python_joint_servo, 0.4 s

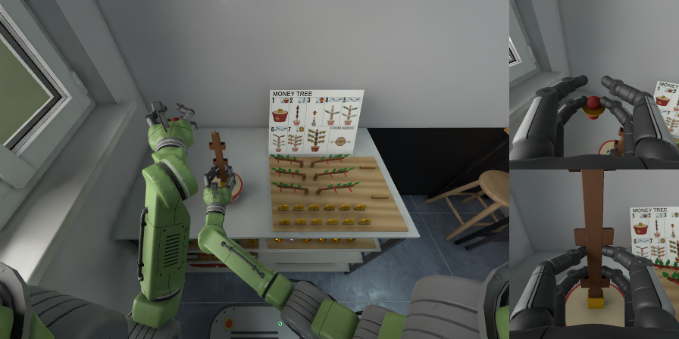R joints -53 -2 28 62 72 62 -14, 577 121 181, 100 -1 -1, -1 -100 0, 15, tips 18 -15 146, 18 16 146, -18 16 145, -18 -15 145. L joints -13 -43 75 106 127 74 -90, 551 210 447, 95 26 -17, 27 -96 0, 19, tips 18 17 146, 18 -17 147, -18 -17 147, -18 17 146. Torso joints 710. Base. Head 0 52. Camera 107 1 789, 61 0 -79, 0 -100 0
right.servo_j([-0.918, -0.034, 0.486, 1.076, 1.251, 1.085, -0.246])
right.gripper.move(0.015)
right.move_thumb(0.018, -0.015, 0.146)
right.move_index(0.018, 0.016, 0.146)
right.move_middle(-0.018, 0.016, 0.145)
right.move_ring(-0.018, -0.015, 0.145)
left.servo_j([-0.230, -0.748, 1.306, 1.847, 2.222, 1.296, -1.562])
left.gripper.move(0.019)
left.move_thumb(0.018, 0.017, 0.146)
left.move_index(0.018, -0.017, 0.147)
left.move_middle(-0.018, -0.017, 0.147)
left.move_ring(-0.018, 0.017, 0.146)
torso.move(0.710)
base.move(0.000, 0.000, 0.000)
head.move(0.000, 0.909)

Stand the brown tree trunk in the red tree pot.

right.servo_j([-0.916, -0.022, 0.464, 1.057, 1.230, 1.084, -0.210])
right.gripper.move(0.000)
right.move_thumb(0.018, 0.015, 0.129)
right.move_index(0.018, -0.027, 0.118)
right.move_middle(-0.018, -0.025, 0.119)
right.move_ring(-0.018, 0.024, 0.122)
left.move_thumb(0.018, 0.018, 0.146)
left.move_index(0.018, -0.018, 0.147)
left.move_middle(-0.018, -0.007, 0.144)
left.move_ring(-0.018, 0.008, 0.143)
